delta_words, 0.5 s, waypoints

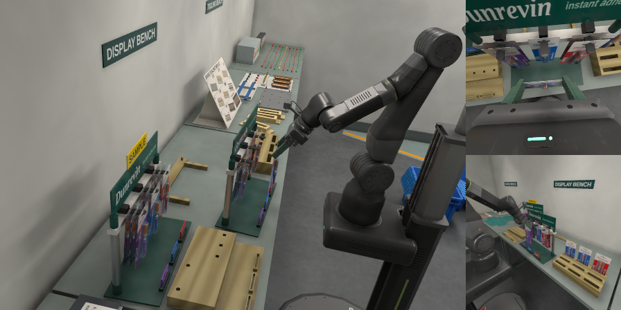R 222 622 1244, -53 84 15, 26 -1 97, 76. Base. Camera 880, 5 47 88, 99 -10 0

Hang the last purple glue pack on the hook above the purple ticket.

R left 53 down 10 near 86 cw 1 close 1 B500500500
